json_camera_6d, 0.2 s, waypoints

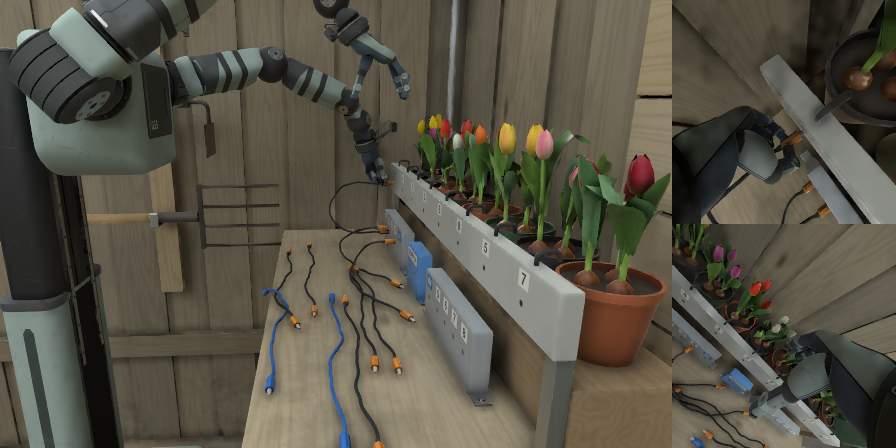R 88 -265 943, 0 97 26, 100 -2 6, 81, tips 13 -10 103, 18 89 104, 3 90 105, -11 90 102. L 147 -112 1355, 39 88 -27, -1 -29 -96, 1, tips 15 -29 89, 15 -47 91, 6 -38 52, -9 -37 47. Base. Camera 1198, -1 -97 -26
{"right": {"position": [0.088, -0.265, 0.943], "rotation": [-0.058, -0.255, 0.965, 0.998, -0.019, 0.055], "gripper": 0.081, "thumb": [0.013, -0.010, 0.103], "index": [0.018, 0.089, 0.104], "middle": [0.003, 0.090, 0.105], "ring": [-0.011, 0.090, 0.102]}, "left": {"position": [0.147, -0.112, 1.355], "rotation": [0.919, -0.380, 0.105, -0.010, -0.290, -0.957], "gripper": 0.001, "thumb": [0.015, -0.029, 0.089], "index": [0.015, -0.047, 0.091], "middle": [0.006, -0.038, 0.052], "ring": [-0.009, -0.037, 0.047]}, "base": [0.000, 0.000, 0.000]}

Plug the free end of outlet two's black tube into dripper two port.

{"right": {"position": [0.088, -0.265, 0.943], "rotation": [-0.058, -0.256, 0.965, 0.998, -0.020, 0.055], "gripper": 0.081, "thumb": [0.013, -0.010, 0.103], "index": [0.018, 0.089, 0.104], "middle": [0.003, 0.090, 0.105], "ring": [-0.011, 0.090, 0.102]}, "left": {"position": [0.147, -0.112, 1.355], "rotation": [0.918, -0.383, 0.102, -0.014, -0.289, -0.957], "gripper": 0.000, "thumb": [0.017, -0.042, 0.083], "index": [0.018, -0.033, 0.082], "middle": [0.006, -0.038, 0.052], "ring": [-0.009, -0.037, 0.047]}, "base": [0.000, 0.000, 0.000]}
